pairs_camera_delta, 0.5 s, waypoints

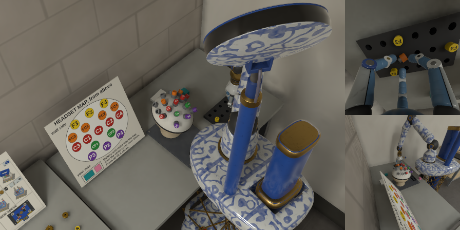R 302 -67 1995, 1 61 79, -100 4 -1, 32, tips 0 -24 147, 21 12 147, -21 12 147. Base. Camera 2331, -1 -61 -79

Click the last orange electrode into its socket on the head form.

position x=+0 y=+13 z=+17 grip=+1 thumb thumb_x=+0 thumb_y=+0 thumb_z=+0 index index_x=+0 index_y=+0 index_z=+0 middle middle_x=+0 middle_y=+0 middle_z=+0 | base forward=+0 left=+0 turn_left=+0.0
